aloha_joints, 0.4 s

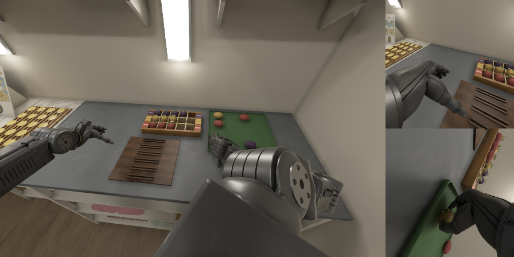R joints -45 36 24 124 -7 -65 -3, 266 -539 886, -21 -77 -60, 97 -8 -24, 22, tips 13 15 105, 13 61 106, 6 37 55, -8 33 50, -17 33 45. L joints 91 -3 -111 56 97 -25 62, 614 -185 1032, -19 -58 -80, -97 22 7, 81, tips 13 10 103, 18 -89 104, 3 -90 105, -11 -90 102, -24 -88 86. Torso joints 799. Base. Head -54 45. Camera 101 -68 1471, 41 -57 -71, -81 -59 0
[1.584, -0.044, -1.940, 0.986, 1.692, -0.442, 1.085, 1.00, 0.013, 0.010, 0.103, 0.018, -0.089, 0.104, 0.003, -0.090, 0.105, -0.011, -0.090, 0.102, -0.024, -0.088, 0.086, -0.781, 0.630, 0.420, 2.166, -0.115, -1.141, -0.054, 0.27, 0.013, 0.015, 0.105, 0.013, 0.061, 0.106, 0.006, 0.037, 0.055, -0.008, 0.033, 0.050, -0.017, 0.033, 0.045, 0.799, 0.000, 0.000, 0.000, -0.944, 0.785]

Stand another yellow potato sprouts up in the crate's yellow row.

[1.582, -0.045, -1.939, 0.983, 1.693, -0.443, 1.082, 1.00, 0.013, 0.010, 0.103, 0.018, -0.089, 0.104, 0.003, -0.090, 0.105, -0.011, -0.090, 0.102, -0.024, -0.088, 0.086, -0.740, 0.658, 0.556, 2.282, 0.039, -1.290, -0.042, 0.09, 0.014, 0.024, 0.103, 0.014, 0.052, 0.103, 0.006, 0.038, 0.053, -0.009, 0.034, 0.048, -0.018, 0.035, 0.043, 0.799, 0.000, 0.000, 0.000, -0.943, 0.785]
